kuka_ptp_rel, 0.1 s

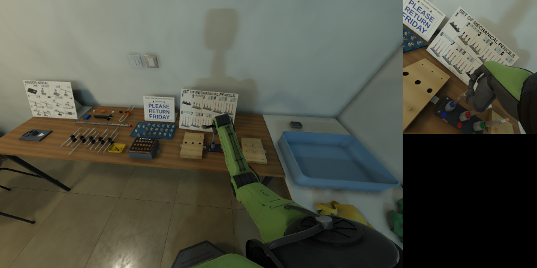R joints 33 11 78 -70 14, 671 -272 156, 10 -2 -100, 95 -29 10, 0, tips 17 41 104, 21 51 106, 6 44 64, -10 42 57. Torso joints 760. Base. Head -17 45. Camera 124 -23 737, 67 -20 -71, -29 -96 0

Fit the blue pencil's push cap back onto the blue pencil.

PTP_REL {A1 0.02, A2 0.12, A3 0.85, A4 -0.82, A5 0.02}
GRIP(7.8)
SET_thumb({thumb_x -0.1, thumb_y -3.0, thumb_z 0.5})
SET_index({index_x -0.4, index_y 4.6, index_z 0.5})
SET_ring({ring_x 0.0, ring_y 0.3, ring_z 2.0})
